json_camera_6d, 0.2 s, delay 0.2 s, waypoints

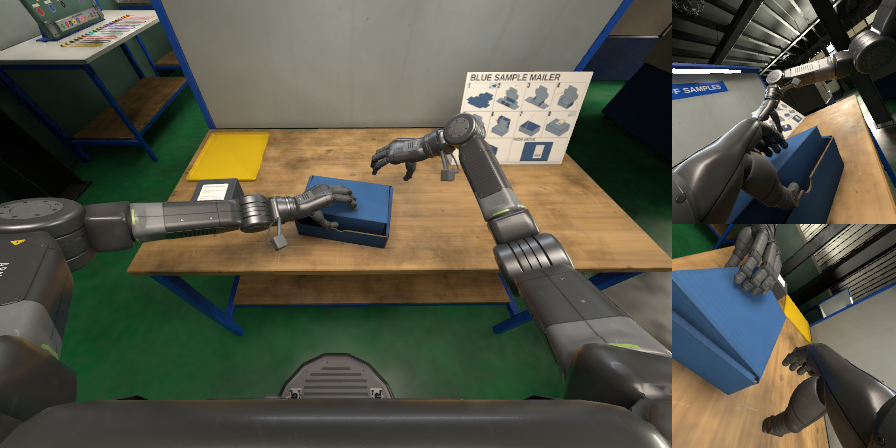R 163 -150 701, -10 33 94, -97 -23 -2, 82, tips 15 -2 124, 21 95 125, 4 95 125, -13 95 122, -27 96 106. L 20 -23 611, 65 32 68, -65 71 29, 54, tips 13 -12 122, 21 -81 125, 4 -81 126, -12 -82 122, -27 -83 109. Base. Head 0 52. Camera 1426, 0 -61 -79
{"right": {"position": [0.163, -0.150, 0.701], "rotation": [-0.207, 0.917, -0.342, -0.973, -0.229, -0.024], "gripper": 0.082, "thumb": [0.015, -0.002, 0.124], "index": [0.021, 0.095, 0.125], "middle": [0.004, 0.095, 0.125], "ring": [-0.013, 0.095, 0.122], "little": [-0.027, 0.096, 0.106]}, "left": {"position": [0.020, -0.023, 0.611], "rotation": [0.389, 0.631, -0.671, -0.648, 0.705, 0.288], "gripper": 0.054, "thumb": [0.013, -0.012, 0.122], "index": [0.021, -0.081, 0.125], "middle": [0.004, -0.081, 0.126], "ring": [-0.012, -0.082, 0.122], "little": [-0.027, -0.083, 0.109]}, "base": [0.000, 0.000, 0.000], "head": [-0.001, 0.901]}

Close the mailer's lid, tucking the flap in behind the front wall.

{"right": {"position": [0.164, -0.150, 0.702], "rotation": [-0.206, 0.917, -0.340, -0.974, -0.227, -0.023], "gripper": 0.081, "thumb": [0.015, -0.001, 0.125], "index": [0.021, 0.095, 0.125], "middle": [0.004, 0.094, 0.125], "ring": [-0.013, 0.095, 0.122], "little": [-0.027, 0.096, 0.107]}, "left": {"position": [0.019, -0.021, 0.613], "rotation": [0.391, 0.631, -0.670, -0.645, 0.707, 0.290], "gripper": 0.064, "thumb": [0.011, -0.002, 0.121], "index": [0.021, -0.081, 0.125], "middle": [0.004, -0.081, 0.125], "ring": [-0.012, -0.081, 0.122], "little": [-0.027, -0.083, 0.109]}, "base": [0.000, 0.000, -0.001], "head": [0.000, 0.901]}
